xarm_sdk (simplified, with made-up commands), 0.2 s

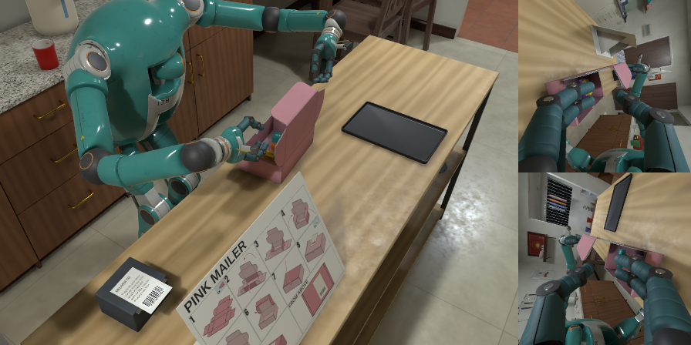R 592 -185 215, 16 93 -33, 27 -37 -89, 28, tips 0 -23 146, 12 22 147, -12 22 146. L 593 175 213, 17 -93 -31, -28 -35 89, 28, tips 0 23 145, 12 -22 147, -12 -22 147. Base. Camera 1074 -1046 995, -36 64 -68, 87 49 0
right.set_servo_cartesian([592.4, -185.1, 214.7, -110.4, -18.3, -3.3])
right.set_gripper_position(191)
right.move_thumb(0.0, -23.4, 145.7)
right.move_index(11.5, 22.0, 146.7)
right.move_middle(-11.5, 22.0, 146.3)
left.set_servo_cartesian([593.0, 174.6, 213.0, 109.3, -18.5, 3.9])
left.set_gripper_position(190)
left.move_thumb(0.0, 23.3, 145.4)
left.move_index(11.5, -22.2, 146.6)
left.move_middle(-11.5, -21.9, 146.9)
base.move(0.0, 0.0, 0.0)

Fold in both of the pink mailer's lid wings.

right.set_servo_cartesian([598.1, -197.9, 210.1, -116.8, -31.4, 4.9])
right.set_gripper_position(194)
right.move_thumb(0.0, -23.4, 145.9)
right.move_index(11.5, 22.2, 146.6)
right.move_middle(-11.5, 21.6, 146.1)
left.set_servo_cartesian([598.6, 188.0, 208.4, 115.9, -31.9, -3.9])
left.set_gripper_position(193)
left.move_thumb(0.0, 24.0, 145.4)
left.move_index(11.5, -22.4, 146.6)
left.move_middle(-11.5, -21.2, 146.8)
base.move(0.1, 0.2, 0.0)
